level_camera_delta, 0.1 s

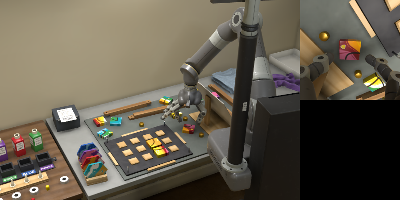R 182 1287 1905, 0 100 0, -97 0 23, 68, tips 0 -47 176, 30 125 157, 0 44 178, -30 125 157. Base. Camera 1363, 0 52 85, 100 1 0

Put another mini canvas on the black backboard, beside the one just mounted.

R500518501500500500501t500499500i500500500m500500500r500500500
